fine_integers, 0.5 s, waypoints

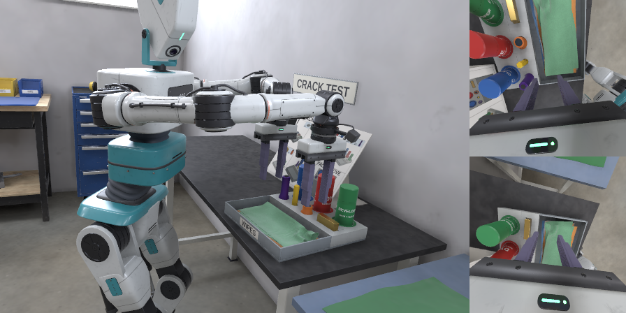R 588 -137 132, 1 0 -100, -74 -67 0, 50. L 450 16 133, 0 0 -100, -74 -68 0, 50. Base. Camera 555 -1044 489, -20 94 -28, 97 23 8
58809,-13690,13158,28717,-12730,92,4999,45034,1601,13251,28729,-12633,15,5029,0,0,0

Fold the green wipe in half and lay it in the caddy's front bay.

54656,-17231,17781,28730,-12738,57,8003,40852,-1978,17769,28716,-12641,-100,7933,-30,4,-2
